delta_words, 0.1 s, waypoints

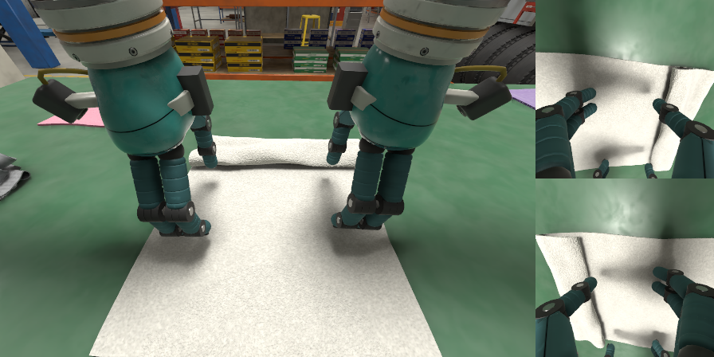R 90 174 179, -5 99 14, -1 14 -99, 77, tips 0 -48 145, 12 46 146, -12 46 147. L -79 174 171, 6 99 14, 3 -14 99, 78, tips 0 48 145, 12 -47 147, -12 -47 146. Base. Head 0 43. Camera 1037, 0 68 73, 100 0 0

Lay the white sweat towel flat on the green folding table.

R right 0 tipaway 0 close 1t500503500i500498500m500498500 L right 1 away 1 tipaway 0 close 2t500497500i500503500m500503500 B500500500
